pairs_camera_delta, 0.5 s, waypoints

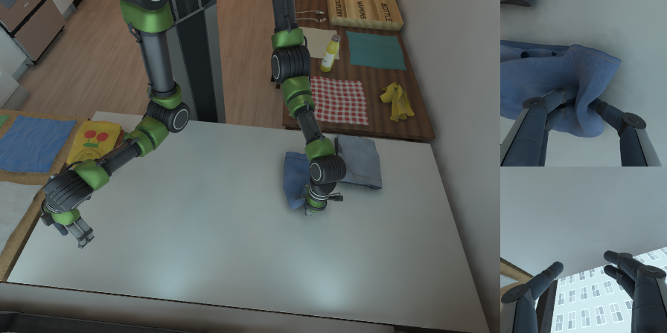R -525 208 727, -14 78 61, 92 33 -20, 59, tips 0 -39 146, 12 38 147, -12 37 146. L 201 119 870, 0 19 98, -11 98 -19, 7, tips 0 11 143, 12 -13 145, -12 -12 145. Base. Camera 838, 3 -48 -88

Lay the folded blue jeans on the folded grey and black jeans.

R: position x=+0 y=+0 z=+0 rotation rx=+0.1 ry=-0.1 rz=+0.0 grip=+1 thumb thumb_x=+0 thumb_y=+0 thumb_z=+0 index index_x=+0 index_y=+0 index_z=+0 middle middle_x=+0 middle_y=+0 middle_z=+0 | L: position x=-17 y=+3 z=-17 rotation rx=-0.6 ry=+4.0 rz=+7.0 grip=-7 thumb thumb_x=+0 thumb_y=-9 thumb_z=-4 index index_x=+0 index_y=+9 index_z=-3 middle middle_x=+0 middle_y=+8 middle_z=-3 | base forward=+0 left=+0 turn_left=+0.0
